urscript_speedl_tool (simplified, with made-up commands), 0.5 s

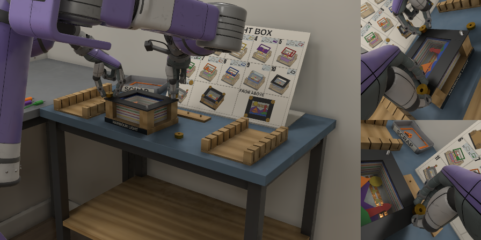R -11 412 1382, 0 100 -1, 0 1 100, 17, tips 15 31 124, 23 63 125, 6 64 125, -10 40 61. L -198 411 1380, 0 100 1, -94 1 -35, 17, tips 16 -31 124, 24 -63 125, 6 -64 125, -10 -41 61. Base. Camera 503, 1 34 94, 100 -2 0

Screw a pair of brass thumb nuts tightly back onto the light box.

right: speedl(in_tool([0.000, 0.002, 0.000, -0.01, 0.01, 1.95]), a=5)
right: rq_move(249)
right: set_thumb([-0.001, 0.003, -0.002])
right: set_index([0.000, 0.000, 0.000])
right: set_middle([0.001, -0.003, 0.000])
right: set_ring([0.000, 0.002, -0.005])
left: speedl(in_tool([-0.002, 0.000, 0.004, -0.02, 0.00, 1.95]), a=5)
left: rq_move(251)
left: set_thumb([0.000, -0.008, -0.002])
left: set_index([-0.001, 0.005, -0.003])
left: set_middle([0.000, 0.006, -0.002])
left: set_ring([0.000, -0.002, -0.006])
set_base([0.000, 0.000, 0.000])
